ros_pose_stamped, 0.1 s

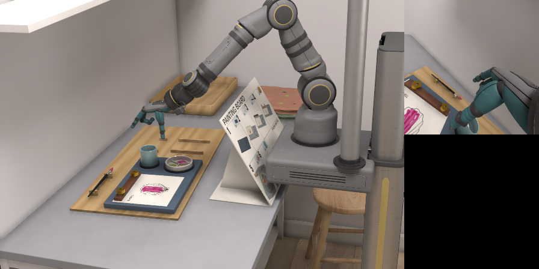R 536 195 206, 28 5 -96, 96 3 28, 60, tips 13 -10 103, 13 89 104, 5 36 62. Base. Camera -179 1725 885, 31 -87 -38, -95 -32 -4
pose: {position: {x: 0.5363, y: 0.1945, z: 0.2060}, orientation: {x: 0.687, y: 0.713, z: 0.114, w: 0.085}}
gripper: {position: 0.0605}
thumb: {thumb_x: 0.0127, thumb_y: -0.0102, thumb_z: 0.1033}
index: {index_x: 0.0131, index_y: 0.0893, index_z: 0.1037}
middle: {middle_x: 0.0053, middle_y: 0.0364, middle_z: 0.0620}
base: {forward: 0.0000, left: 0.0000, turn_left: 0.000}

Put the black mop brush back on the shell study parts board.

finished: true
